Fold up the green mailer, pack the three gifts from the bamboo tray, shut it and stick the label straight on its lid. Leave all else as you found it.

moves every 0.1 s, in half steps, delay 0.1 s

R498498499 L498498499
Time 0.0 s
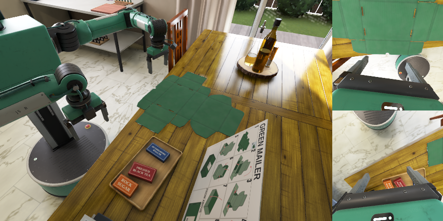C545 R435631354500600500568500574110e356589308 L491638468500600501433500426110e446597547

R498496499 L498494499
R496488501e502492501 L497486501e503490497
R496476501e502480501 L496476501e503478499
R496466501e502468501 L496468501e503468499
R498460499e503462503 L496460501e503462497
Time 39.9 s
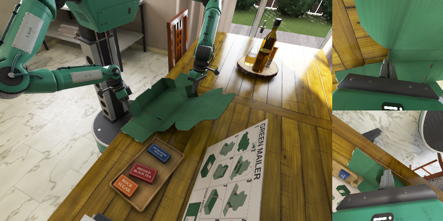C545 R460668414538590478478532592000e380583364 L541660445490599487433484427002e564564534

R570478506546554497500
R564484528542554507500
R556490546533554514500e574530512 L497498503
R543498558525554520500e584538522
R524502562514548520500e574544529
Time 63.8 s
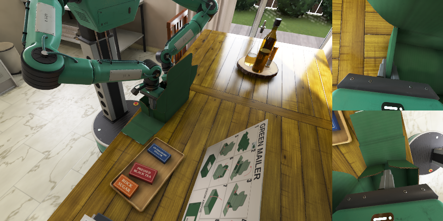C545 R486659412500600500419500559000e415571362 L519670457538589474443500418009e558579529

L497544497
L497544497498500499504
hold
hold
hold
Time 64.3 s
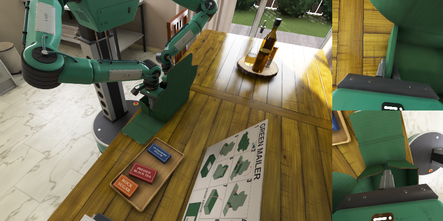C545 R486660412500600500419500559000e415572362 L519671457536590474443499418014e558580529

hold
hold
hold
L503510499497500490506
L503492499497500490504
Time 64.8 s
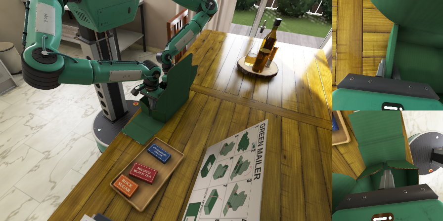C545 R486660412500600500419500559000e415572362 L519671457535590474442499418014e558580530

L501490496
L499494496496498492496
hold
L501500503
hold
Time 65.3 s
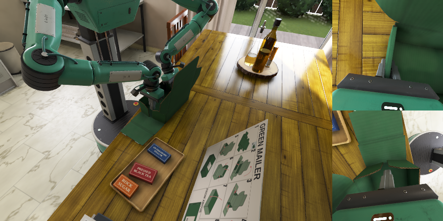C545 R486660411500600500419500559000e414572362 L519670456537589473442500418014e558580529

L501500504
hold
L499500502498500499493
L499500502498500499493
L501502503499500497495
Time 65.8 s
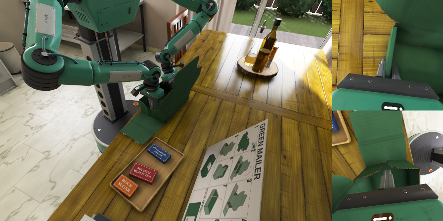C545 R486660412500600500419500559000e414572362 L519670457538589473443500418010e558580530

hold
L500502500
hold
L500502500498500499500
hold
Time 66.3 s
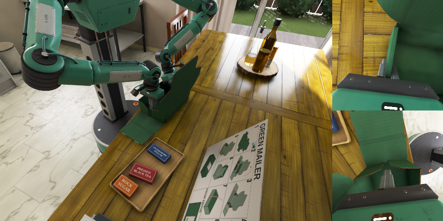C545 R486660412500600500419500559000e415572362 L519670457538589474442500418009e558580529

hold
L498522499e493510491
L497542497e487522489
L497544497e486526491
L497546497496500499510
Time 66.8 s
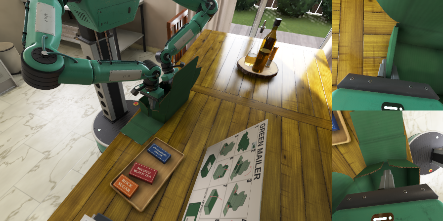C545 R486660412500600500419500559000e415572362 L519670457538589474442501418009e558579529

L497546497496498499504
L499540497497498497500
hold
hold
hold
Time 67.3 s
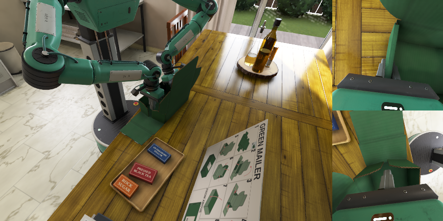C545 R486660412500600500419500559000e415572362 L518671456535590474442499419013e558580529

hold
R496468494500500500510 L506514496497500490500
R489446490500500500520 L509498493497502490500
R481466482 L509496493
R475502480
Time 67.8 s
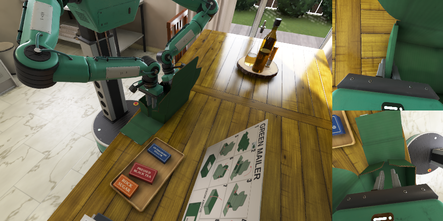C545 R484654410500600500419500559020e412569361 L519670456535590474441500419013e558579529

R490516486 L503502499
R510516497
R516514508
R512512515
R507512511
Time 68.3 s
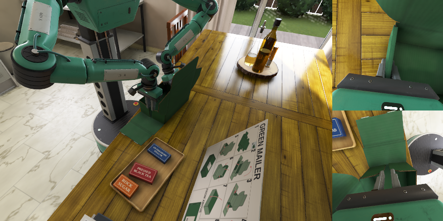C545 R484656408500600500419500559019e411569360 L519670455537589473441500419013e558579529

R501514503
hold
R498514499
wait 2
R497514501500502500494
R497516501500502500481
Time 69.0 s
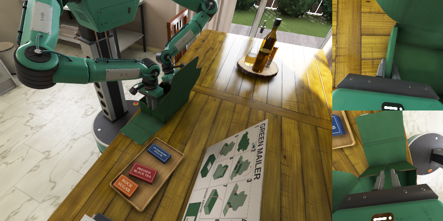C545 R485657409500600500419500559019e412570361 L519670455537589473441500419013e558579529

R497518501
R499512502
hold
hold
L499504502499500497487
hold
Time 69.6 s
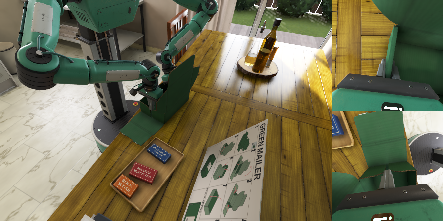C545 R485658409501600500420501560000e412571361 L519670455537589473441500419013e558579529

hold
L498506499
L498508499
L498520499
L498532499e492516493
L500534500
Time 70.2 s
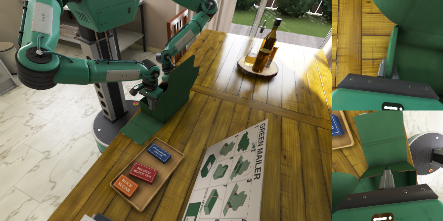C545 R485658409501600500420501560000e412571361 L520670456538589473441500419009e558580529

L500536500498500499510
L500536500498500499504
hold
hold
hold
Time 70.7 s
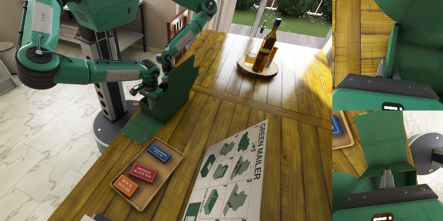C545 R485658409501600500420501560000e412571361 L519671456536590474441500419013e558579528

hold
R489478490504506501500 L506510496
R478452477508514503500e464468483 L506498494495500492500
R467462462514536503500e439472480 L507496492
R454490456520556503500e420490486 L503500497496500494487
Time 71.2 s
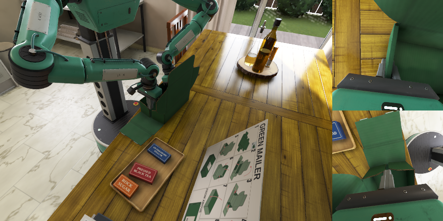C545 R483654407500600502423498563000e408568359 L519671455535590473441500420013e558579528

R449506452525564503500
R453508449525566503500
R455508449524566504500
R456508450526566505500
R456508450526566505500
